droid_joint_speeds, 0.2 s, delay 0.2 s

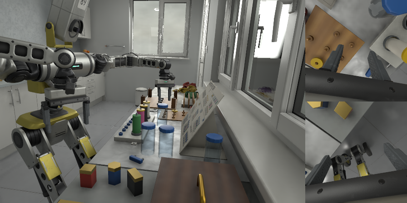R joints 129 58 -125 123 -74 79 -106, 361 -240 181, 0 0 -100, -30 -95 0, 110. L joints 50 93 -52 103 96 -82 -35, 363 468 131, 9 -10 -99, -71 -70 1, 52. Torso joints 325. Base. Camera 895 -660 420, -46 85 -24, 87 49 3

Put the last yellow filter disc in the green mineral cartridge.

[0.00, 0.00, 0.00, 0.00, 0.00, 0.00, 0.00, 0.00, -0.06, -0.31, 0.01, -0.97, -0.22, -0.11, -0.57, 0.52, 0.000, 0.000, 0.000, 0.00]
